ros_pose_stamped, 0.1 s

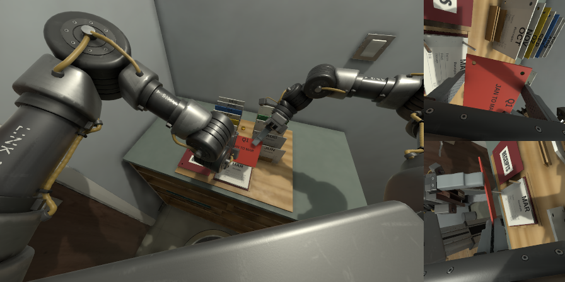R 424 -239 190, -33 70 -64, 61 -36 -71, 2. L 432 -150 166, 54 -47 -69, 60 -35 71, 104. Base. Camera 125 -14 612, 62 -11 -78, -18 -98 0
right_pose: {position: {x: 0.4243, y: -0.2391, z: 0.1900}, orientation: {x: -0.824, y: -0.374, z: 0.006, w: 0.425}}
right_gripper: {position: 0.0022}
left_pose: {position: {x: 0.4317, y: -0.1496, z: 0.1660}, orientation: {x: 0.811, y: 0.435, z: 0.138, w: 0.365}}
left_gripper: {position: 0.1040}
base: {forward: 0.0000, left: 0.0000, turn_left: 0.000}

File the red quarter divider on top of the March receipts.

right_pose: {position: {x: 0.4243, y: -0.2392, z: 0.1899}, orientation: {x: -0.824, y: -0.374, z: 0.006, w: 0.425}}
right_gripper: {position: 0.0202}
left_pose: {position: {x: 0.4316, y: -0.1494, z: 0.1661}, orientation: {x: 0.811, y: 0.435, z: 0.138, w: 0.366}}
left_gripper: {position: 0.0941}
